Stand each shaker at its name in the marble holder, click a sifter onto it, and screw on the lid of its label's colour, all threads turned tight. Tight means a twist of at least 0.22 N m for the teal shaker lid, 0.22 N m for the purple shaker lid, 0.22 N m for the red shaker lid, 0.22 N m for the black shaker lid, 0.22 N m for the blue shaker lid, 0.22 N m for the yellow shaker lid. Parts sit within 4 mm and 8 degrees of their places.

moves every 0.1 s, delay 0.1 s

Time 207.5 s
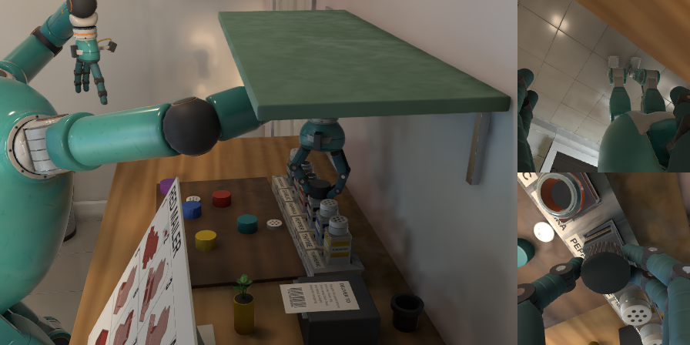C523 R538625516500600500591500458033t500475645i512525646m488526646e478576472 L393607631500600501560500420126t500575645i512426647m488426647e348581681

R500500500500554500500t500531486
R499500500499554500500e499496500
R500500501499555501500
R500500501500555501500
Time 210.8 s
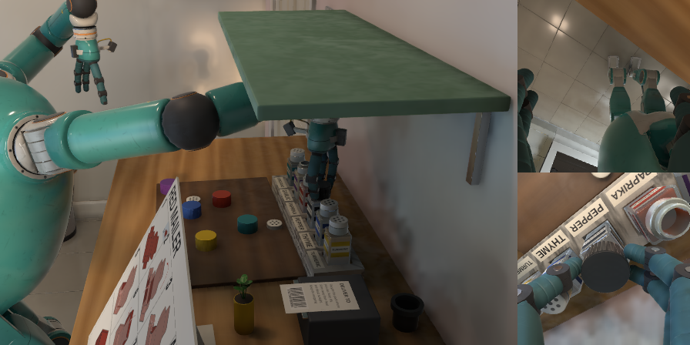C523 R538625516499600500535500594040t500471645i512527647m488529646e478574472 L393607631500600501560500420126t500575645i512426647m488426647e348581681

R501500500500449499500m500502500
R500500500501447500500m500501500e500498501
R500501500501446500500t500499501
R500500500501445500500
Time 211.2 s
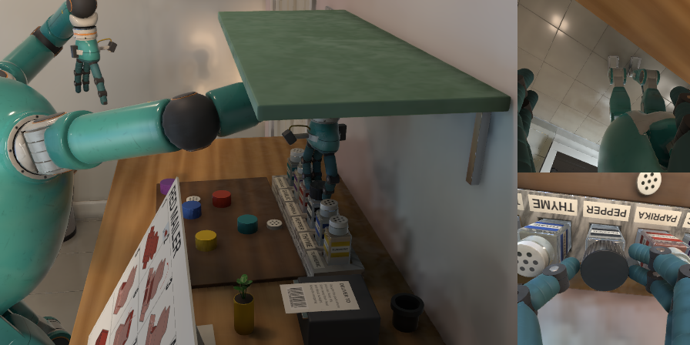C523 R538625516500600500461500592047t500468645i512532647m488531646e478574472 L393607631500600501560500420126t500575645i512426647m488426647e349581681

R501500500500445500500
R501500501500445499500
R500500501501446499500
R500500501501445500500e499498500
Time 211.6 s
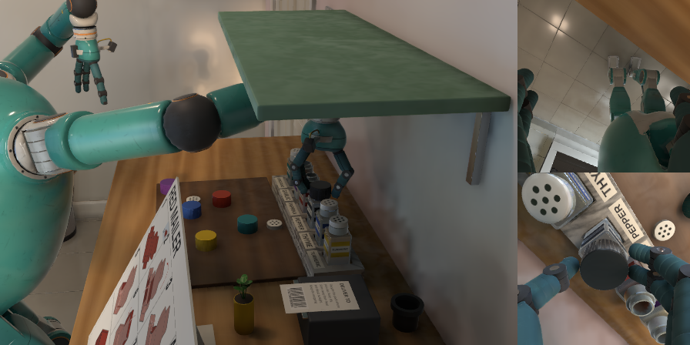C523 R538625516500600500406500534047t500467646i512532647m488531646e479575473 L393607631500600501560500420126t500575645i512426647m488426647e349581681

R500500500500445500500
R500500501500445499500
R499501501501445500500
R500500501501446500500
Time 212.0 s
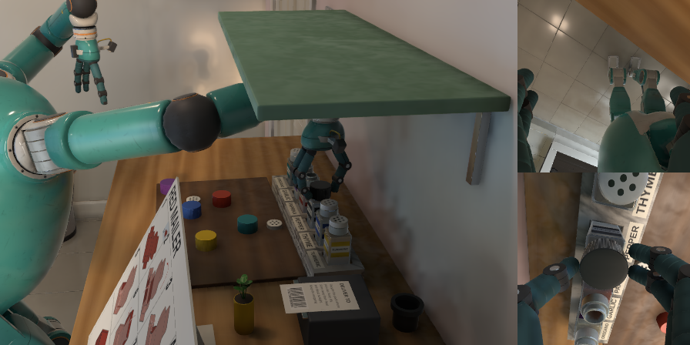C523 R538625516500600499407500463047t500467646i512532647m488531646e479575473 L393607631500600501560500420126t500575645i512426647m488426647e348581681

R500500500501446500500
R499500500500446499500
R499500500501446499500e499498499
R499500500501445500500
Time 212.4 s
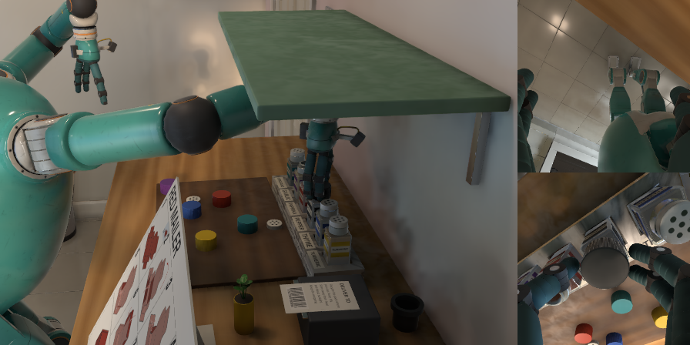C523 R538625516500600500463500407047t500467646i512532647m488531646e479576472 L393607631500600501560500420126t500575645i512426647m488426647e348581681

R500499500501445500500
R500500500500446500500
R500501500500446499500
R499500500501445499500
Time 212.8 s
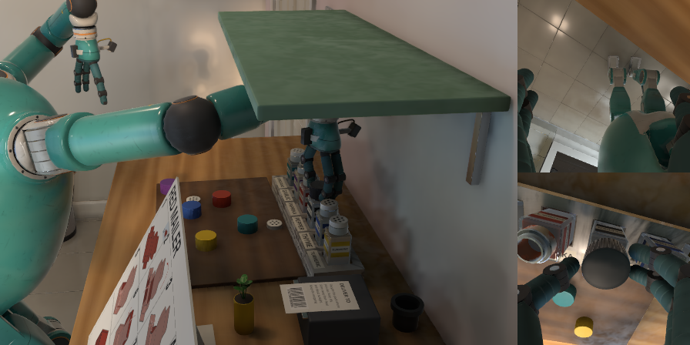C523 R538625516500600500551500414047t500467646i512532647m488531646e479576472 L393606631500600501560500420126t500575645i512426647m488426647e349581681

R499500499501445500500e499498499
R500500499501445500500
R500499499501447500500
R500500499500451500500
